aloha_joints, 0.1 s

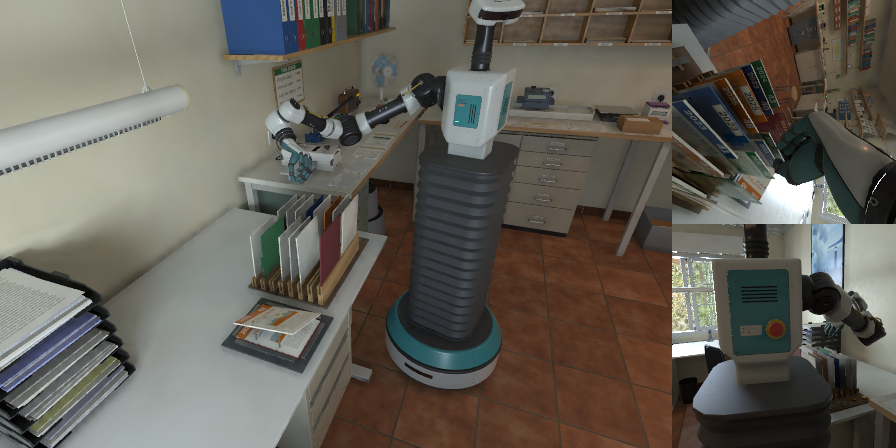R joints 37 51 80 95 -101 -109, 509 -424 344, 55 17 -82, -28 96 1, 14, tips 15 33 124, 21 61 125, 4 61 125, -12 61 121, -28 64 109. Torso joints 410. Base. Camera 1389 388 864, -69 -51 -51, -58 81 -4
[0.647, 0.888, 1.391, 1.655, -1.765, -1.906, 0.14, 0.015, 0.033, 0.124, 0.021, 0.061, 0.125, 0.004, 0.061, 0.125, -0.012, 0.061, 0.121, -0.028, 0.064, 0.109, 0.410, 0.000, 0.000, 0.000]

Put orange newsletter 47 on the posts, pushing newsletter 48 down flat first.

[0.648, 0.888, 1.392, 1.654, -1.765, -1.905, 0.14, 0.015, 0.033, 0.124, 0.021, 0.061, 0.125, 0.004, 0.061, 0.125, -0.012, 0.062, 0.121, -0.027, 0.063, 0.110, 0.410, -0.032, -0.018, -0.009]
